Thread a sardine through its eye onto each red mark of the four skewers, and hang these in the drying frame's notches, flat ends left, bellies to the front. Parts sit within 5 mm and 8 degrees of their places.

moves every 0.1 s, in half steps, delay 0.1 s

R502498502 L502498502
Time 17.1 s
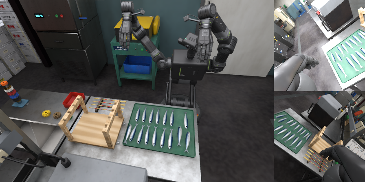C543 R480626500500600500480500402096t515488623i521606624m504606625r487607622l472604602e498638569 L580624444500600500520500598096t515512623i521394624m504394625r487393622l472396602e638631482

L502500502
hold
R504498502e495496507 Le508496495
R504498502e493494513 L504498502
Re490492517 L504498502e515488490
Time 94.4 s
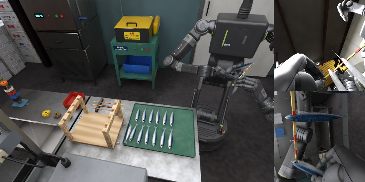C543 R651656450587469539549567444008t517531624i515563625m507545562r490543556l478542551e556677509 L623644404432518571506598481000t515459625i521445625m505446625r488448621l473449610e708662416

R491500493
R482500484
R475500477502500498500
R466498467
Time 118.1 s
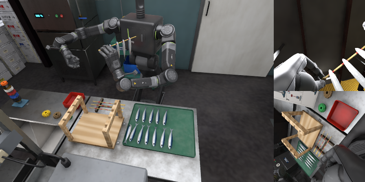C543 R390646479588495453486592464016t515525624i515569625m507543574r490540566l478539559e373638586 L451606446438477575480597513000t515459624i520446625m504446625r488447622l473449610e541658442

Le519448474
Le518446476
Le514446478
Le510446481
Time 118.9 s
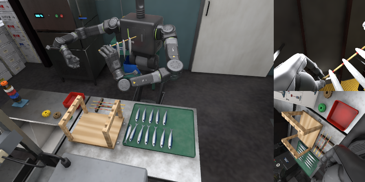C543 R390646479588495453486592464016t515525624i515569625m507543574r490540566l478539559e373638586 L451606446438477575480597513000t515459624i520446625m504446625r488447622l473449610e546637434

Le493448491
L504500500500498500500
L504500498500496498500
L504506496498492498500
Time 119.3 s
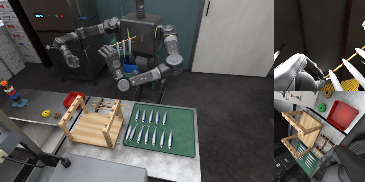C543 R390646479588495453486592464016t515525624i515569625m507543574r490540566l478539559e373638587 L451607445437477574480597513000t515459624i520446625m504446625r488447622l473449610e546630433

L503510492498486498500
L503518488498480498500
L502522484498476498500
L502528480498470496500
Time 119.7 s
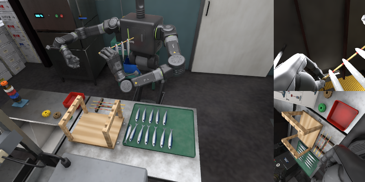C543 R390646479588495453486592464016t515525624i515569625m507543574r490540566l478539559e373638586 L451610443428479566480598508000t515459624i520446625m504446625r488447622l473449610e549632433

L501532476498466496500
L501534474497462494500
L499538474497460494500
L499538474497460494500
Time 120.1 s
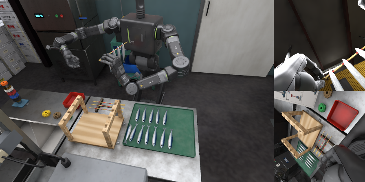C543 R390646479588495453486592464016t515525624i515569625m507543574r490540566l478539559e373638586 L449618436413483546482598501000t515459624i520446625m504446625r488447622l473449610e556636434

L499538472497462494500
L499538472499462494500e525516507
L499538472499460494500
L497540472499460494500
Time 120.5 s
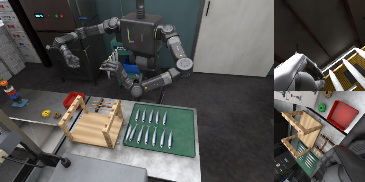C543 R390646479588495453486592464016t515525624i515569625m507543574r490540566l478539559e373638586 L448626430403488521487599496000t515459624i520446625m504446625r488447622l473449610e562640436

L499538470499462494500
L499538470501462494500
L499536470501460494500
L497536470501460494500
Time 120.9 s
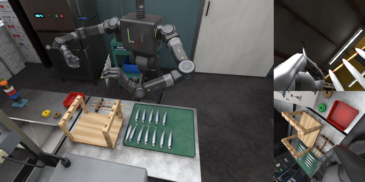C543 R390646479588495453486592464016t515525624i515569625m507543574r490540566l478539559e373638586 L447634423400492495493599493000t515459624i520446625m504446625r488447622l473449610e565646438

L497536468501460494500
L497536468501462494500e499532512
L497536470503462494500e497532512
L499534470503460494500
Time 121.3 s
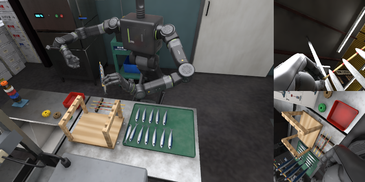C543 R390646479588495453486592464016t515525624i515569625m507543574r490540566l478539559e373638586 L446642415405497469499600493000t515459624i520446625m504446625r488447622l473449610e565653441

L499532470503460494500
L499530470503460494500
L497530472505460493500
L497528472506460495500
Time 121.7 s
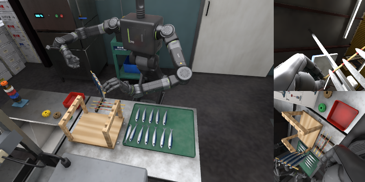C543 R390646479588495453486592464016t515525624i515569625m507543574r490540566l478539559e373638586 L445649408417503444506600496000t515459624i520446625m504446625r488447622l473449610e563661444

L497526474504460496500
L497524476504460496500e464532516
L498522478506460495500e462530516
L498518478506460497500e456530517
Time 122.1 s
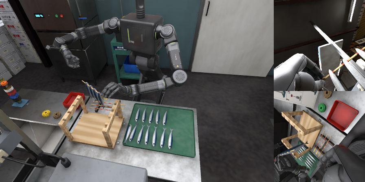C543 R390646479588495453486592464016t515525624i515569625m507543574r490540566l478539559e373638586 L445655402435507424510600501000t515459624i520446625m504446625r488447622l473449610e556668448

L498520480508460497500e450532520
L498518482506460497500e446530520
L497518486506460497500e442526522
L495518488506460497500e436524523
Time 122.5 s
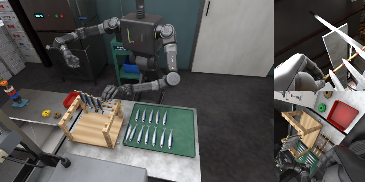C543 R390646479588495453486592464016t515525624i515569625m507543574r490540566l478539559e373638586 L444659397459512410511599508000t515459624i520446625m504446625r488447622l473449610e546674452

L493516489506460499500
L491518491508460499500
L491518493508462499500e424504520
L491520491506464499500e426496518
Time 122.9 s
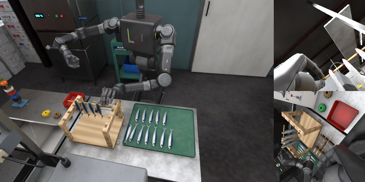C543 R390646479588495453486592464016t515525624i515569625m507543574r490540566l478539559e373638586 L443664395485517403509598516000t515459624i520446625m504446625r488447622l473449610e532677457

L491520489504468500500e428494520
L491520487504472502500e432494521
L490520485504478502500
L492516483504484502500
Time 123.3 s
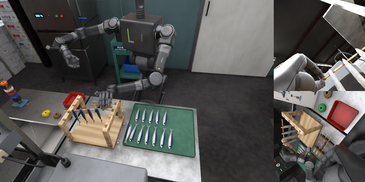C543 R390646479588495453486592464016t515525624i515569625m507543574r490540566l478539559e373638586 L441669392504519402506598520000t515459624i520446625m504446625r488447622l473449610e519675461

L496514484502488502500
L498512486502492500500
L499508488
L501504490
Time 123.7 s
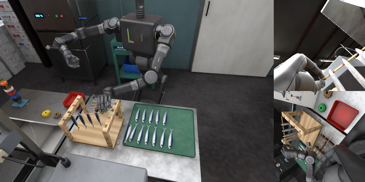C543 R390646479588495453486592464016t515525624i515569625m507543574r490540566l478539559e373638586 L440672389510521403505598521000t515459624i520446625m504446625r488447622l473449610e513674463

L501500494
hold
L502496500i500512495m500506497r500505497
L502498500
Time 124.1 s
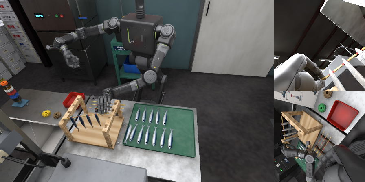C543 R390646479588495453486592464016t515525624i515569625m507543574r490540566l478539559e373638586 L440672388510521403505598522000t515459624i521446626m504446625r488447622l473449610e512673463

hold
Li499511495r500504498
L504498502498500502500
L504498504
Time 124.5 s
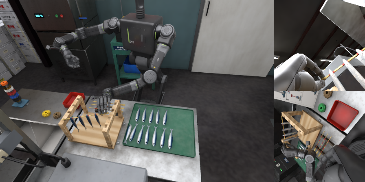C543 R390646479588495453486592464016t515525624i515569625m507543574r490540566l478539559e373638586 L440672388510521403505598521000t515459624i521446625m504446625r487447621l473449610e512673463

L503500508
L503500512
L503500512
L505500510500500500500
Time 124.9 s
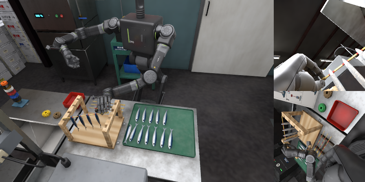C543 R390646479588495453486592464016t515525624i515569625m507543574r490540566l478539559e373638586 L440673390510520403505598521000t515459624i521446625m504446625r487447621l473449610e512674463

L505502506502500498500
L504504502
L502506500504500496500
L502506502503500494500
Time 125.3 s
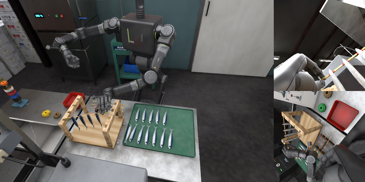C543 R390646479588495453486592464016t515525624i515569625m507543574r490540566l478539559e373638586 L440674390510521403507597522000t515459624i521445625m504446625r487447621l473449610e513674463

L502504502
L502502502
L502500502500500500500
hold
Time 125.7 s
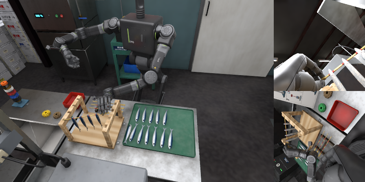C543 R390646479588495453486592464016t515525624i515569625m507543574r490540566l478539559e373638586 L440675390511522403509597523000t515459624i521445625m504446625r487447621l473449610e513675464

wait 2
L504496496t501481492i499510496m501504498r501503499
L503496490502502500500t500484493i499508497r501502499
L504496479502502498500t500486495i500507498m500503499
L505498471504502496500t499488496
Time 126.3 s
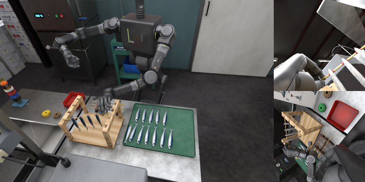C543 R390646479588495453486592464016t515525624i515569625m507543574r490540566l478539559e373638586 L440675389510523403510597524000t515459624i521445625m504446625r487447621l473449610e513674463

L504498465t499489496i500506498m500503499
L504496463504502498500t499489496m500502499r500501500
L502496464504504498500t499490496i499505498
L502498464t499490497
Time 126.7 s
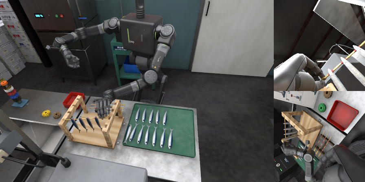C543 R390646479588495453486592464016t515525624i515569625m507543574r490540566l478539559e373638586 L440675382510525404513596526000t515460625i522445626m504446625r487447621l473449610e513672461

L500496464502502500500t499491497
L498496466502502500500
L499500472502504500500
L502504478502502502500e485480494
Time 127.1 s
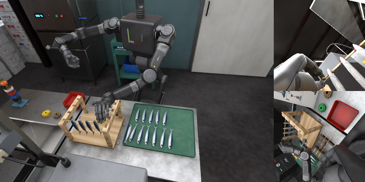C543 R390646479588495453486592464016t515525624i515569625m507543574r490540566l478539559e373638586 L439675374508526404514595527000t514460625i521445625m503445625r487448621l473449610e510668460

L503510488503502506500t499492497m501504498e486484498
L503510494501500508500e484486502
L504510500501500506500e488492503
L502504502502500504500t500491497e492494501
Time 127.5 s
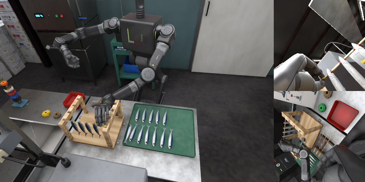C543 R390646479588495453486592464016t515525624i515569625m507543574r490540566l478539559e373638586 L439677372506527404511595528000t513460624i521445625m504445625r487448621l473449610e507666459

L504502502e496498498
hold
L504500500
Lt501492498i500504499r501504498
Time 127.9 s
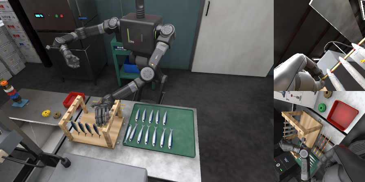C543 R390646479588495453486592464016t515525624i515569625m507543574r490540566l478539559e373638586 L439678372506528404510595529000t513460624i521445625m504445625r487445622l473449610e507665459

hold
Lt500496499i500502499m500502499r501502499
Lt500500499i499500500m500499500r499500500
Lt500501500i500499500r500499500l500499500
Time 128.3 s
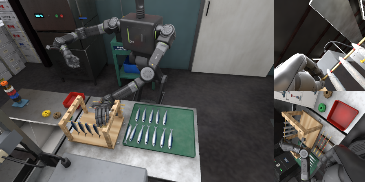C543 R390646479588495453486592464016t515525624i515569625m507543574r490540566l478539559e373638586 L439678372506528404510595529001t514461625i521445626m504445625r487445622l473449610e508665459

Lt500501500i500498500m500498500r500498500l500498500
Lt500502500i500497500m500497500r500498500
Lt500502500i500497500m500497500r500497500l500496500
Lt500509499i500492500m500492500r500492500l500489500
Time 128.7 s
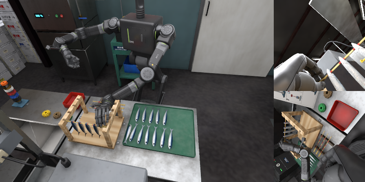C543 R390646479588495453486592464016t515525624i515569625m507543574r490540566l478539559e373638586 L439678372506528404510595529007t514464625i521442626m504442625r487442622l473447610e507665459

Lt501510499
hold
Lt501503500l500494500
Lt501499500
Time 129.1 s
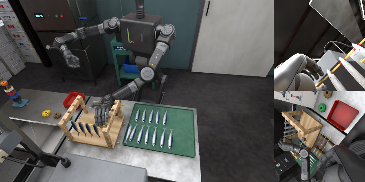C543 R390646479588495453486592464016t515525624i515569625m507543574r490540566l478539559e373638586 L439678372506528404510595529022t515473624i521435626m504435625r487435622l473436610e507665459

hold
L502498504t500501500i500498500m500498500r501498499l500497500
L503498510
L502494520e510502495
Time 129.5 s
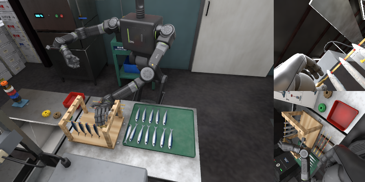C543 R390646479588495453486592464016t515525624i515569625m507543574r490540566l478539559e373638586 L439678373506528404510595529023t515472624i521434626m504434625r488434621l473432610e508666459

L502490534r500499500e521504490
L498486553
L494486571502504500500
L488490590506508499500
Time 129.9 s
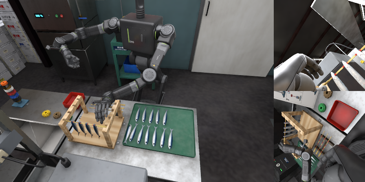C543 R390646479588495453486592464016t515525624i515569625m507543574r490540566l478539559e373638586 L438676382505529404511595529025t515473624i521433626m504433625r488433621l473431610e513669458

L487502604510510497500
L490518614514514497500e532538519
L499534617516516496500e536540520
L511546618518518496500e543542524
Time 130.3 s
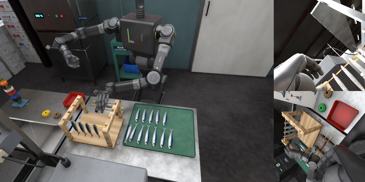C543 R390646479588495453486592464016t515525624i515569625m507543574r490540566l478539559e373638586 L436679404497537407516592536025t515473624i521433626m504433625r488433621l473431610e521676461

L525556616518516496500e549546529
L536556611520516496500e558544530
L548560605520516496500e564542529
L557562602520516496500e573544538
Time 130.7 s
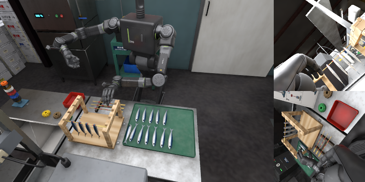C543 R390646479588495453486592464016t515525624i515569625m507543574r490540566l478539559e373638586 L442691427488549414523586546025t515473624i521433626m504433625r488433621l473431610e532685466

L563562600520514496500
L562560594520514496500
L557552580518512496500
L545542560514510497500
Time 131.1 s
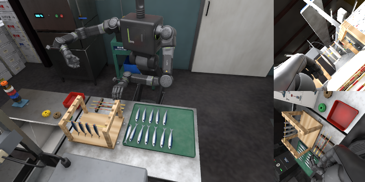C543 R390646480588495453486592464016t515525624i515569625m507543574r490540566l478539559e373638586 L453703445481560422531579554025t515473624i521433626m504433625r488433621l473431610e547692474

L530530539510506499500
L516518520506502499500
L507506509
hold
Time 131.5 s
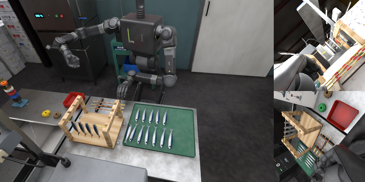C543 R390646480588495453486592464016t515525624i515569625m507543574r490540566l478539559e373638586 L457708451480564426533576557025t515473624i521433626m504433625r488433621l473431610e551693476

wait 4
L502500498
L500500496
hold
hold
